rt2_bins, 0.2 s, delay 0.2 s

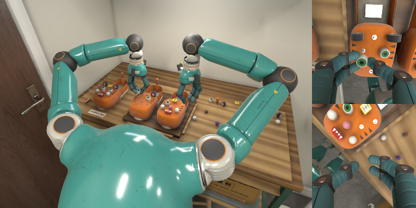R 379 -131 191, 0 0 -100, 69 -72 0, 16, tips 0 -17 145, 12 16 146, -12 16 147. L 459 110 150, 0 0 -100, -21 -98 0, 11, tips 0 13 145, 12 -15 146, -12 -14 147. Base. Camera -271 -163 678, 76 20 -62, 23 -97 -3

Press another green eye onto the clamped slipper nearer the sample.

0 128 128 128 128 128 128 222 128 128 128 128 128 128 128 128 128 128 128 120 128 128 128 255 128 128 128 128 128 128 128 128 128 128 128 128
